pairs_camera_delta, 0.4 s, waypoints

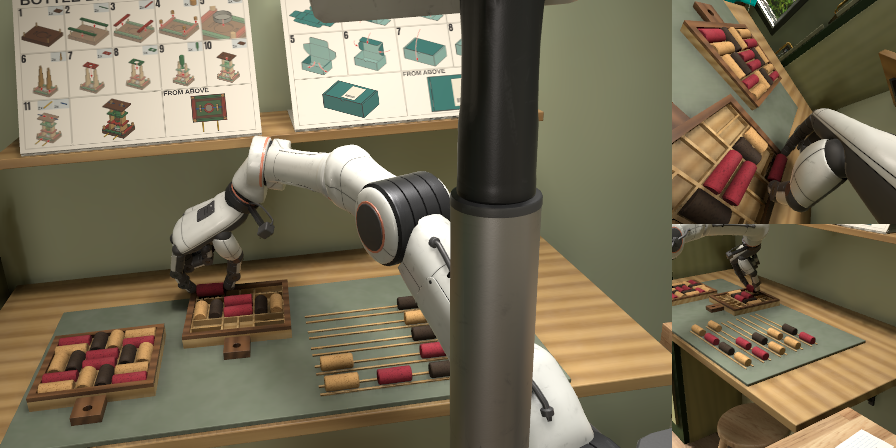R -243 114 1329, 0 75 66, -99 8 -9, 31, tips 20 30 177, 21 102 177, 9 64 89, -15 61 80, -31 59 73. Base. Camera 629, -6 -93 -36

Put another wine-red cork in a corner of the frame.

position x=+5 y=-22 z=-14 rotation rx=-0.2 ry=+0.7 rz=-0.4 grip=+11 thumb thumb_x=+1 thumb_y=-7 thumb_z=+0 index index_x=+0 index_y=+9 index_z=+1 middle middle_x=+0 middle_y=-3 middle_z=+12 ring ring_x=+0 ring_y=-3 ring_z=+7 little little_x=+0 little_y=-3 little_z=+7 | base forward=+0 left=+0 turn_left=+0.0
